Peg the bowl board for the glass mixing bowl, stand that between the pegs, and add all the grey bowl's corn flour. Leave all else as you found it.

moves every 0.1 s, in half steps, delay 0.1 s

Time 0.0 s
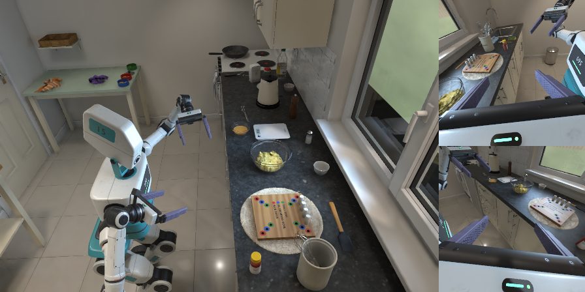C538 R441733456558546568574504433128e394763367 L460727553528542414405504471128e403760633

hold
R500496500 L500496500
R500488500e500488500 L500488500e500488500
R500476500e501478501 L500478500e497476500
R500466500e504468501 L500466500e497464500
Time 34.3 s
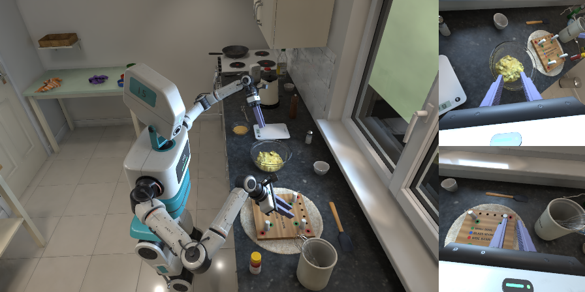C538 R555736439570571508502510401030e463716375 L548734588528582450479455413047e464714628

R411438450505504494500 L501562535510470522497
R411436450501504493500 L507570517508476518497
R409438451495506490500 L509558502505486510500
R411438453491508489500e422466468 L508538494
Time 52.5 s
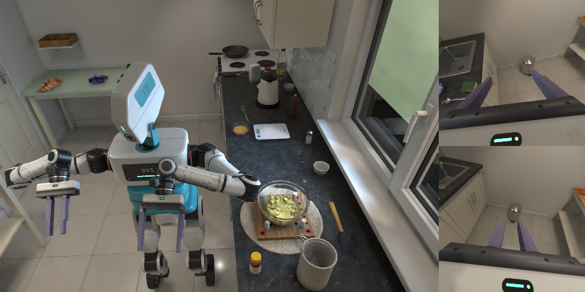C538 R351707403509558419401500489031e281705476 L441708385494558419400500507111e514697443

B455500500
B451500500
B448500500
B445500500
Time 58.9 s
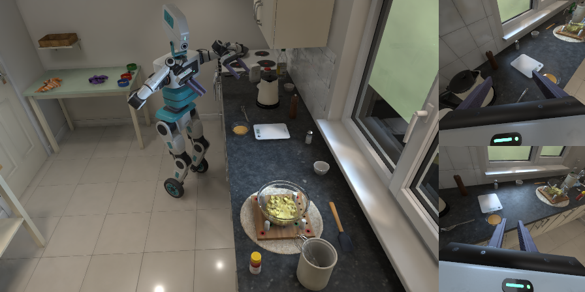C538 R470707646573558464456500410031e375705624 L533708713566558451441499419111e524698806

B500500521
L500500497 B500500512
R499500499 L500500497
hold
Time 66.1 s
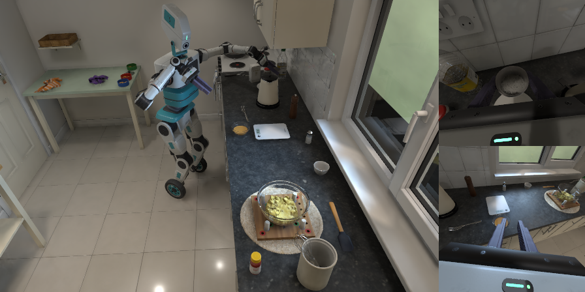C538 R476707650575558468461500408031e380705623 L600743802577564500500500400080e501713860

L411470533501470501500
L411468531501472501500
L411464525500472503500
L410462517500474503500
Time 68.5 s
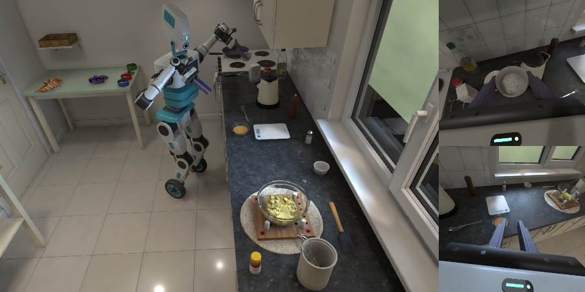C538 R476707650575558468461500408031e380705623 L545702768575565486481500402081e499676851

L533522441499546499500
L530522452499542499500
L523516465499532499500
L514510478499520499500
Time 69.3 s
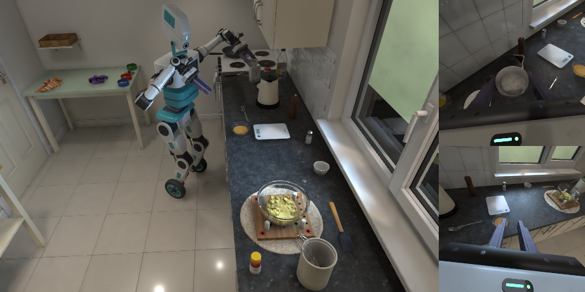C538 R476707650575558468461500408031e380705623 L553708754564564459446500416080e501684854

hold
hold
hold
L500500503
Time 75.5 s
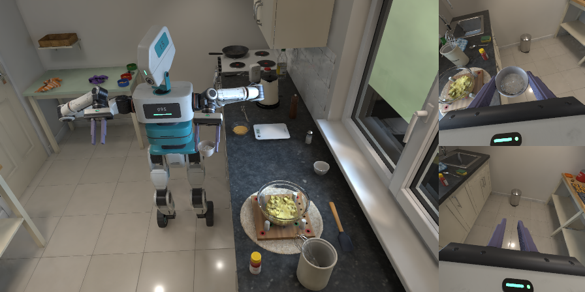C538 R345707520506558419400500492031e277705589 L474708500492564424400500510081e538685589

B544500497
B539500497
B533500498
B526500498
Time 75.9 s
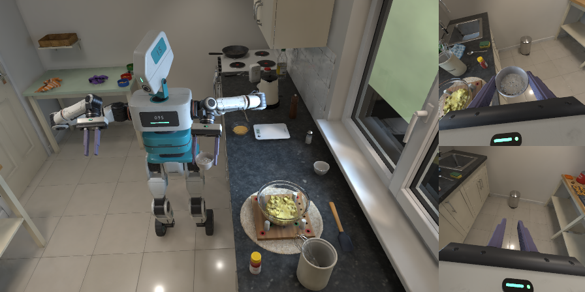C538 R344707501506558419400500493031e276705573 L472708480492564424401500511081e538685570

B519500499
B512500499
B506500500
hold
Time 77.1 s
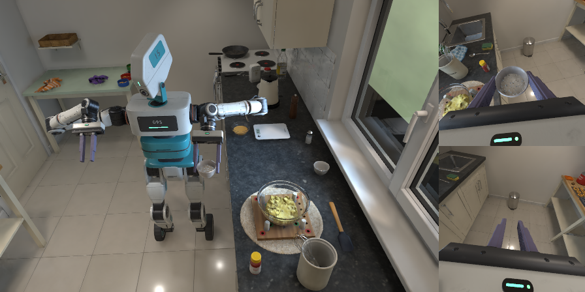C538 R343707494506558418400500493031e276705567 L479711472497564423400500504081e539688566

L592532493500472500500
L602536494500468500500
L604538494500468500500
L603540495501468499500
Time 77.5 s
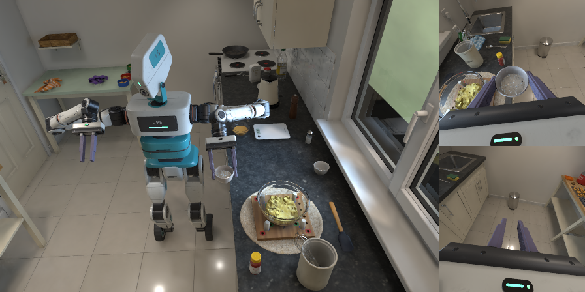C538 R343707494506558418400500493031e276705567 L500719470513564425402499482080e543695571

L603540498500468500500e510522525
L603540498499468499500
L602540500499470499500
L599542500500470500500
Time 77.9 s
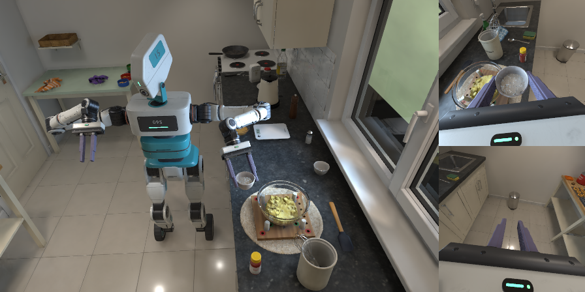C538 R343707494506558418400500493031e276705567 L523728469531564430409500459080e545701576

L594538500500472500500
L581534502501474499500
L560524502501480499500
L537514501500488500500
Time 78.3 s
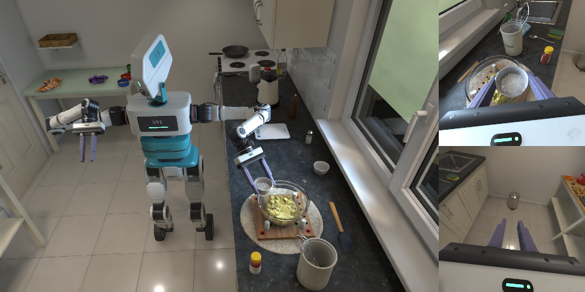C538 R343707494506558418400500493031e276705567 L541735469544565437418500443080e546704577

L517506502
hold
hold
hold
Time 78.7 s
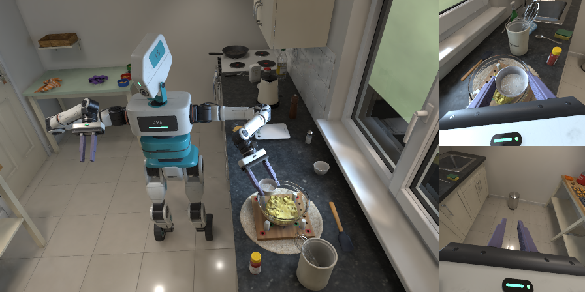C538 R343707494506558418400500493031e276705567 L543736470545564438419500441080e546704578

hold
hold
hold
L500500503502496507500
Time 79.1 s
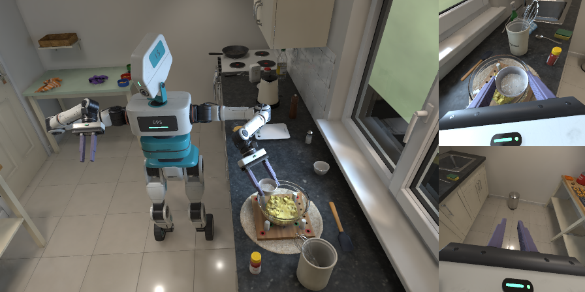C538 R343707494506558418400500493031e276705567 L543736470545564438419500441081e546704578

L498504509504494514500
L495506514507490525500
L494508519511486536500
L497508516511484545500
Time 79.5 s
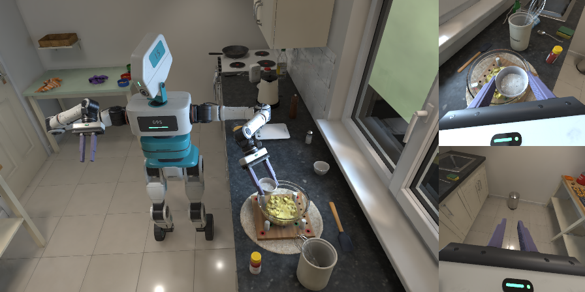C538 R343707494506558418400500493031e276705567 L542738473536575445425489435080e546703577

L499508510510482549500
L503508500509482553500e497486492
L508508491506482553500
L511504488504480552500
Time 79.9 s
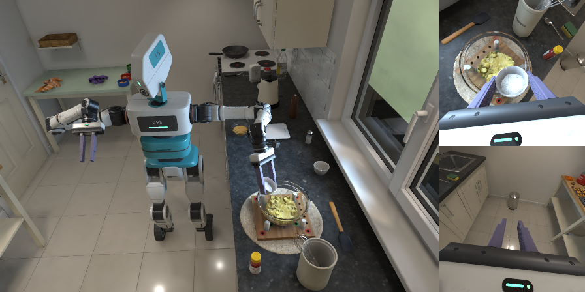C538 R343707494506558418400500493031e276705567 L543739473510588454444467424080e545701575

L512506489504480552500
L516502491502482552500
L518502492499482552500
L519502493497482551500
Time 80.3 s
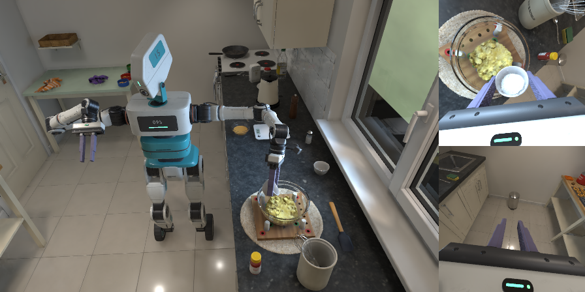C538 R343707494506558418400500493031e276705567 L546740471480587456472451417080e544700572

L518500495494482548500
L517496496494482543500
L515494498494484540500
L514492499494488537500
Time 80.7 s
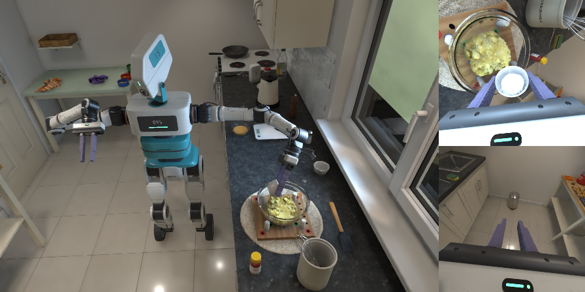C538 R343707494506558418400500493031e276705567 L550740470458575448501444417080e544702570

L514494499492488536500
L514494499492486536500
L516494501491486537500
L514494502489488536500
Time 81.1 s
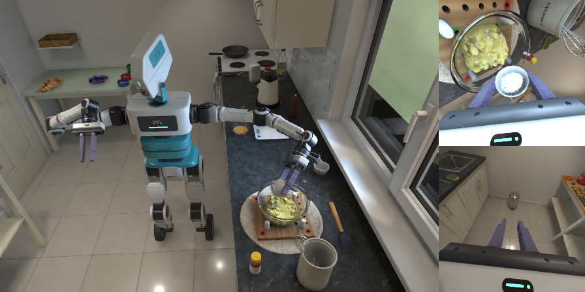C538 R343707494506558418400500493031e276705567 L553739469445557439526443422080e544705569

L514494502489488536500
L513494503489486536500
L512496505488486535500
L512496505485488535500
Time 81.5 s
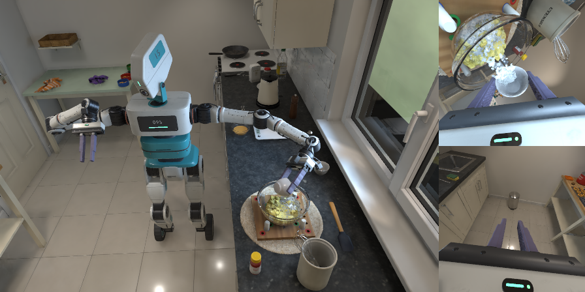C538 R343707494506558418400500493031e276705567 L556738470439536430548446431080e544710571

L512496505485488535500
L510498504485486535500
L509498505484486534500
L510498506482488532500
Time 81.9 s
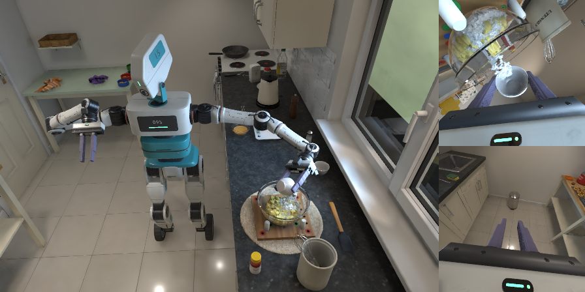C538 R343707494506558418400500493031e276705567 L558737471440511421568454443080e545714575

L509498505483488531500
L506500502487490523500
L506500502492494515500
L501498501496498507500
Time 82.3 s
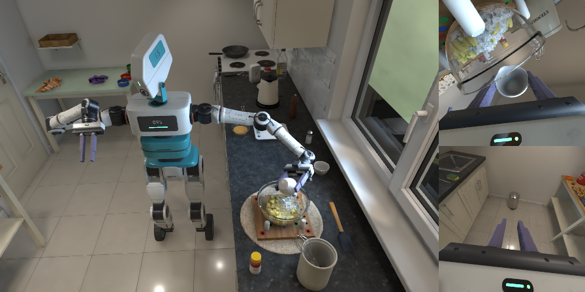C538 R343707494506558418400500493031e276705567 L560737472446493416579462452080e545716577

hold
hold
hold
hold
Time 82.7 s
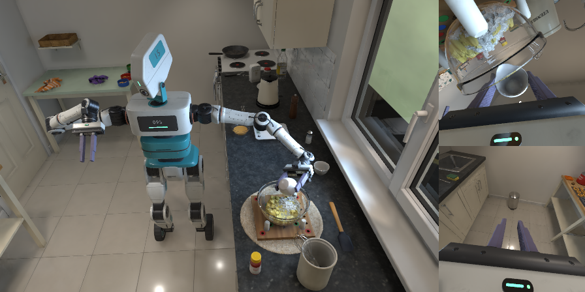C538 R343707494506558418400500493031e276705567 L560737472446492416580463452080e545716577

L500500500
hold
hold
L499498499502502494500
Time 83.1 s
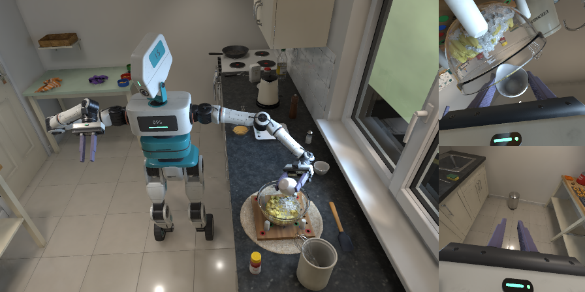C538 R343707494506558418400500493031e276705567 L560737472446492416580463452080e545716577

L494496498506504487500
L491492495513510477500
L488492495518514465500
L484492494523518453500
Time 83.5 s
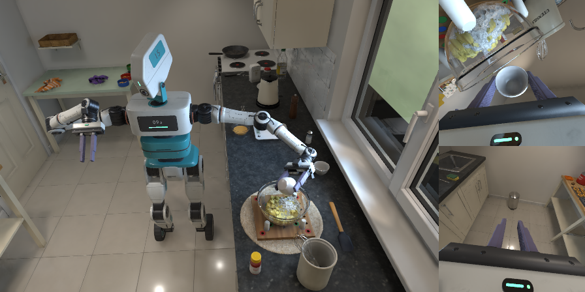C538 R343707494505558418400500493031e276705567 L558736471440509420569454443080e545714575

Re501500501 L483492493525522445500e494464471
L480496493526524438500e491458465
L476496494523524435500e490454475
L476498497519522434500e497464492
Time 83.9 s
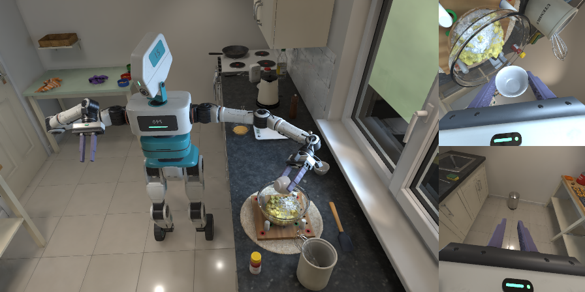C538 R343707494505558418400500493031e276705567 L553735470441550436533443425080e544705569

L476496500516524431500e496468502
L476494503513524431500
L475494504510524431500
L478494507506524430500
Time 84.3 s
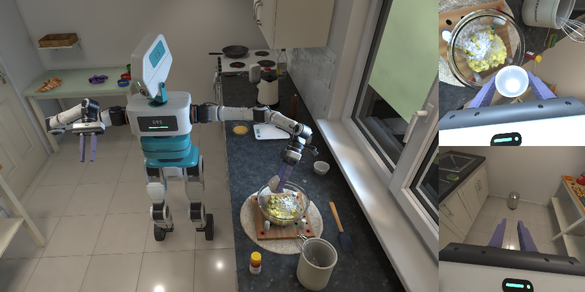C538 R343707494505558418400500493031e276705567 L548734470467581451488445417080e543699570

L478490510503522430500
L479486511502522432500
L481484512499524432500
L485484514495526431500
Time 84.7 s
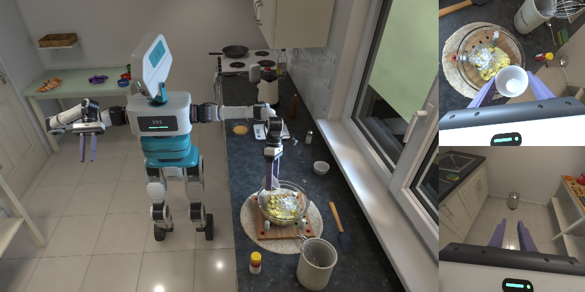C538 R343707494505558418400500493031e276705567 L543731472505589454449463423080e544698573

L492484515490524433500
L494484516488524433500
L487482515486524437500
L460476512489526452500
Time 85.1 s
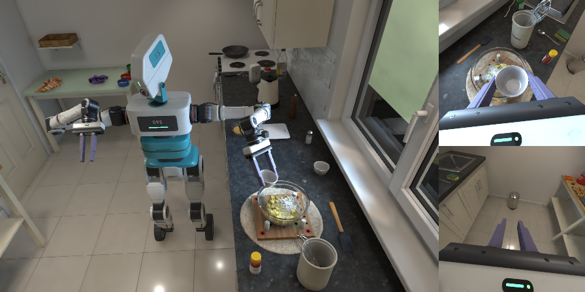C538 R343707494506558418400500493031e276705567 L541727476538572442423490437080e546703579

L428470511493530469500
L408468510498530485500
L397468507498530496500e495478490
L392470511500532500500
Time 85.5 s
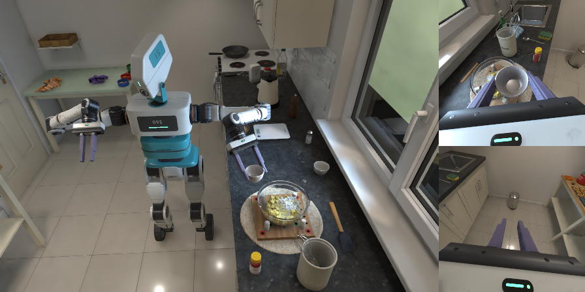C538 R343707494505558418400500493031e276705567 L523721478534564431410500456080e546702579

L390468515501532501500
L391470521501532501500
L391472526500534503500
L393474530500536503500
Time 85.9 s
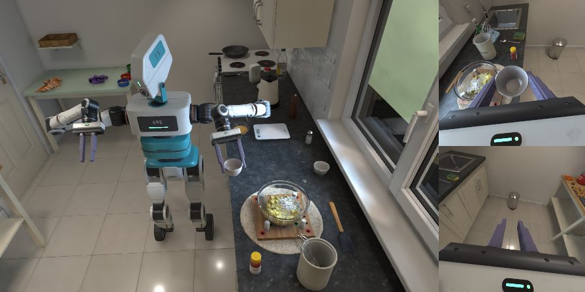C538 R343707494505558418400500493031e276705567 L499714483516564425402500479080e544697576

L396474533501534501500
L401476533500532500500e492470491
L413480532500530500500e490470494
L436486526501524501500
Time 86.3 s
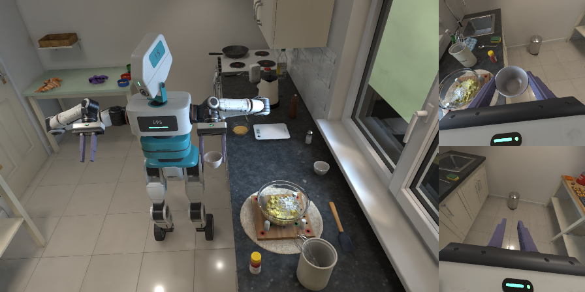C538 R343707494506558418400500493031e276705567 L478709490498564423400501503080e542691574

L458490517500516503500
L481494507
L493498502500502500500
hold
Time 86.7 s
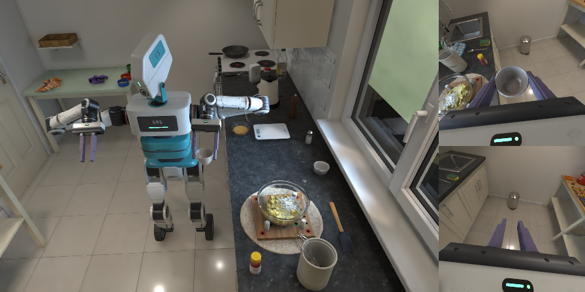C538 R343707494506558418400500493031e276705567 L472708493492564424401500510080e542689573

hold
B499500500
B496500500
B490500501
B482500502
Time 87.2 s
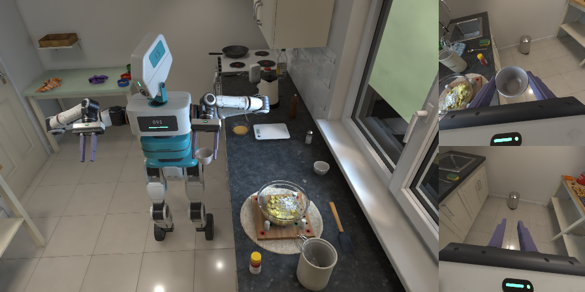C538 R343707495506558419400500493031e276705569 L472708493492564424401500510080e542689575

B474500502
B467500503
B461500503
B455500504
